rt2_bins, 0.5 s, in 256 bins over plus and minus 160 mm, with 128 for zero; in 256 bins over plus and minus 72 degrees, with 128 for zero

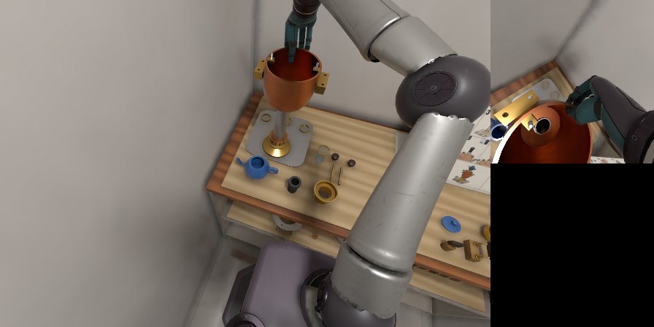R 619 265 357, -27 -15 -95, 90 32 -31, 0, tips 16 39 123, 22 54 125, 4 52 124, -12 44 119, -28 51 110. Base. Camera 7 179 767, 48 18 -86, 35 -94 0

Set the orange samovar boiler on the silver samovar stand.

0 128 128 72 128 128 128 255 128 128 128 128 128 128 128 128 128 128 128 128 128 128 128 128 128 128
